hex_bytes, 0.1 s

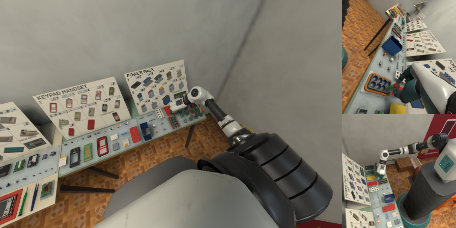R 24 621 443, -11 97 20, -98 -8 -17, 5, tips 15 33 124, 16 62 125, 7 45 63, -10 42 56, -22 42 51. Base. Head -29 54. Camera 1506, 0 82 58, 100 0 0

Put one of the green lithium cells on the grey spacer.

7DE80880D82D89F803FFF800800800800800800800800800800800800800800800800800800800800
